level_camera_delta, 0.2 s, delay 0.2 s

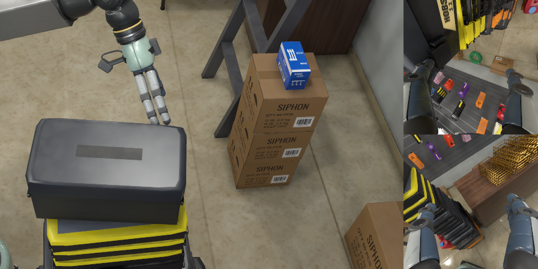R -375 948 290, 84 51 -18, -34 24 -91, 126, tips 0 -75 146, 12 74 147, -12 74 147. L 13 875 731, 42 81 -41, -1 46 89, 126, tips 0 75 145, 12 -74 147, -12 -74 147. Camera 2200, 9 79 60, 99 -11 0

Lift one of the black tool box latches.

R500500500 L499509500
